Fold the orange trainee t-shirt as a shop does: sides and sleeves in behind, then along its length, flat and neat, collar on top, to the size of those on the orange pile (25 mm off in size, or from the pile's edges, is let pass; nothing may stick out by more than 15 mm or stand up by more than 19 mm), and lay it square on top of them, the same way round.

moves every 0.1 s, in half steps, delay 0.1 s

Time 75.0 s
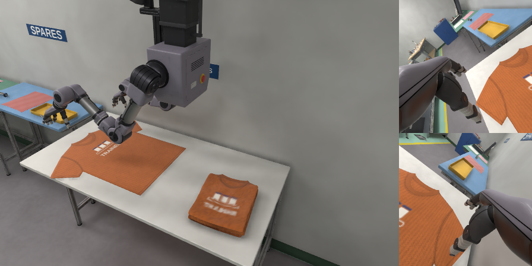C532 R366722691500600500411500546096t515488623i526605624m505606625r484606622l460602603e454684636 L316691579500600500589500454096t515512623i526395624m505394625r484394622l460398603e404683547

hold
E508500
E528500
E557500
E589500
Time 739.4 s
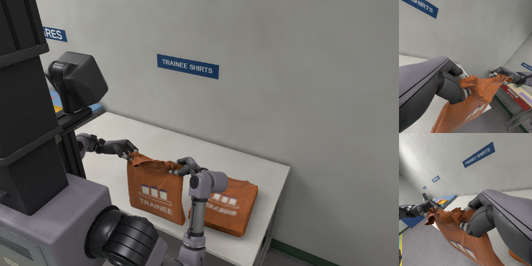C532 R481678472411543517515491598005t513538623i521559625m505558625r489554623l471553610e499716382 L441679489574543449440509420005t514461623i522441626m505442626r489446622l471448609e364716439

Rm500492497 B522434503
B521437503
Ri499482493 B520440503
Rt505528487r500494497 B518444503
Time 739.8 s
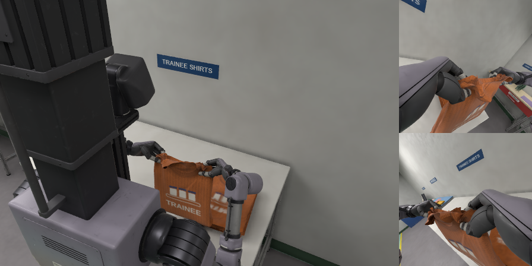C532 R510678470411543516514491599005t513538623i521558625m505558625r489554623l471553610e528716381 L469679487575543450441508420005t514461623i522441626m505442626r489446622l471448609e392716436

Rm500492496 B517449502
B515454502
Rm500491496 B513461502
B511467502
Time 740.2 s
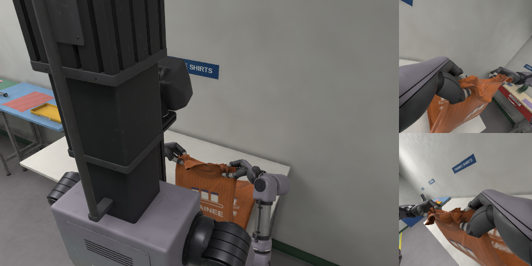C532 R530678469411543516514491599005t513538623i521558625m505558625r489554622l471553610e549716379 L489679486575543450441509419005t514461623i522441626m505442626r489446622l471448609e413716435

B508475501
B505483501
B503491500
hold
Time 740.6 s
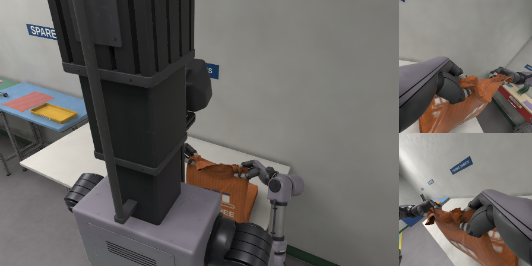C532 R539678469411543516513492599005t513538623i521558625m505558625r489553622l471553610e558716379 L498679485575543450442508419005t514461623i522441626m505442626r489446622l471448609e422716434

hold
hold
hold
hold
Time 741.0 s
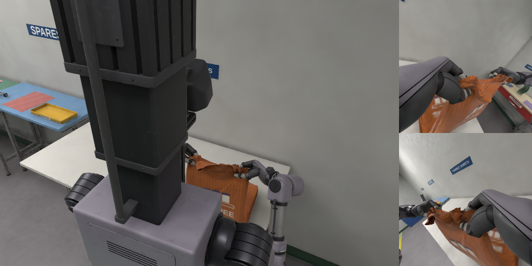C532 R538678469411543516513492599005t513538623i521558625m505558625r489553622l471553610e558716379 L497679485575543450442508419005t514461623i522441626m505442626r489446622l471448609e421716434

hold
hold
hold
hold
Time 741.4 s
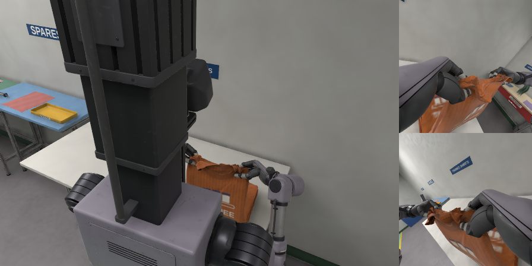C532 R539678469411543516513492599005t513538623i521558625m505558625r489553622l471553610e558716379 L497679485575543450442508419005t514461623i522441626m505442626r489446622l471448609e422716434

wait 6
R501504502 L501504502
R501508504497502499500 L502508506498500501500
R505510507 L505510507
R505512507498502501500 L505510507499500503500
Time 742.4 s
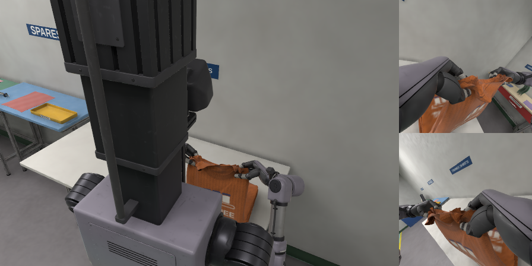C532 R539680469411544516514492599005t513538623i521558625m505558625r489553622l471553610e557716379 L498680486575543450441508419005t514461623i522441626m505442626r489446622l471448609e422716434

R506512509496500501500 L506512509497500503500
R504514509496500500500 L504514509496498501500
R504514511496500500500 L504514511496498501500
R504516511496502501500 L504516511495498504500
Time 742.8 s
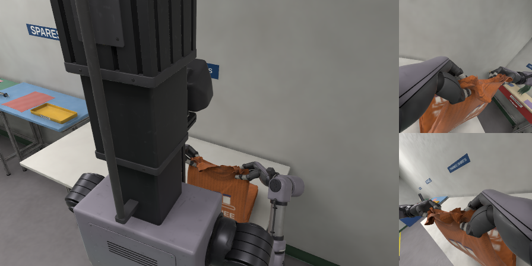C532 R540683471411544515514495599005t513538623i521558625m505558625r489553622l471553610e556716380 L499683488575543449442505419005t514461623i522441626m505442626r489446622l471448609e424717433

R507518512496502500500 L505516513
R508518514494502500500 L506518515497500503500
R507518517494502500500 L506520515495500504500
R507520517494502500500 L509520516495498504500
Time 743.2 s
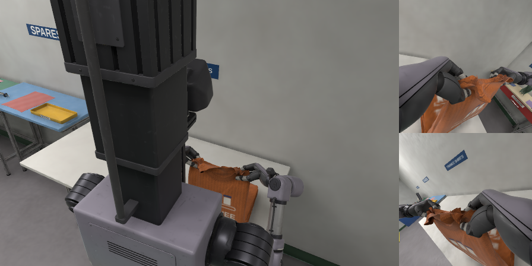C532 R541686474411544515516499599005t513538623i521558625m505558625r489554622l471553610e555716382 L500686491574544449442502419005t514461623i522441626m505442626r489446622l471448609e427716434

R509522516494502500500 L507520519495498504500
R509522518494502500500 L508522520495498504500
R509522522494502500500 L509524522495498504500
R510522524494502500500 L509522522495496504500
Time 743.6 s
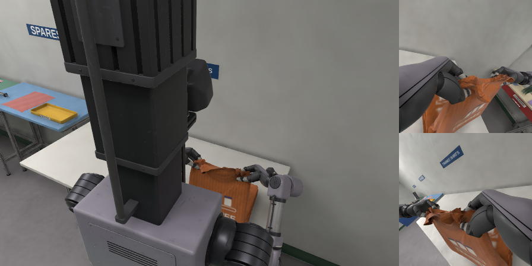C532 R543691478411544514517503599005t513538623i521558625m505558625r489554622l471553610e553716385 L502691495573544448443497418005t514461623i522441626m505442626r489446622l471448609e430716435

R511524523493502499500i499482493 L510524524495496504500
R511526523493502499500 L511526523494498507500
R510526524492504501500t506529487l500499500 L510526524494498507500
R510524524492504501500 L510524524494496507500
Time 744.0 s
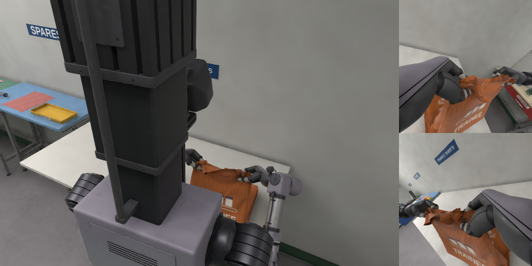C532 R545697483411544512518509598005t512537623i521558626m505557625r489554622l471553610e552714389 L504697500572544447445491417005t514461623i522441626m505442626r489446622l471448609e434714437

R510526524491504499500 L510526524494496507500t505472487
R510526526491504499500 L510526526494496507500
R511526528491504499500 L511526528494494507500
R511526528491506499500 L511526528492494507500
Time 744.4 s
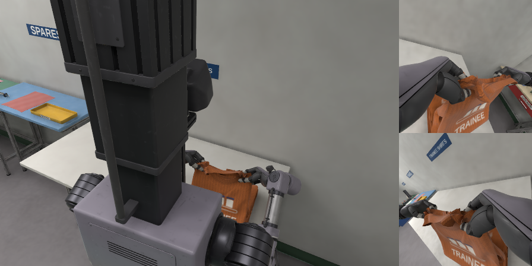C532 R547702489411545512521515597005t512537624i521557626m505557625r489554622l471552610e551712393 L506702505572545447448485416005t513461623i522441626m505442626r489446622l471448609e437713439

R510526526489506500500 L510526526492496507500
R510526524489506500500 L510526526492496507500i498519492
R510526526488506498500 L510526526492494507500
R510524524490504497500 L510524524494494507500
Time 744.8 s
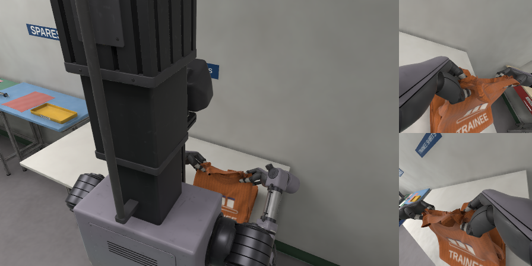C532 R550708494412545512524523594005t512537624i521557626m505558625r489554622l471552610e550710398 L509708511571546447451477416005t513461623i522441626m505442626r489446622l471448609e441710442

R510524524491504499500 L509524522494494507500
R509522522489506500500 L509522522492494507500
R509522522489506500500 L509522522492494507500
R508520520489506500500 L509520522494494507500
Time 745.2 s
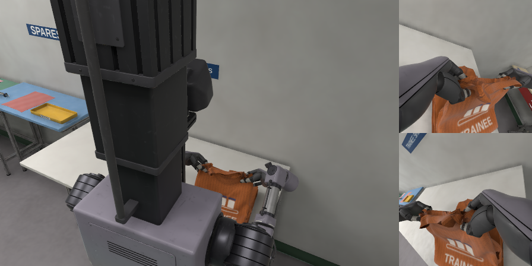C532 R552714499412546511528530591005t512537623i521557626m505558625r489554622l471552610e550707402 L511714516571546447456470415005t513461623i522441626m505442626r489446622l471448609e444707445

R508520520489506500500 L508520520494494507500
R507520519491506499500 L507520519492494507500
R507518519491506499500 L507518519492494507500
R507518517491506499500 L507518517494494507500
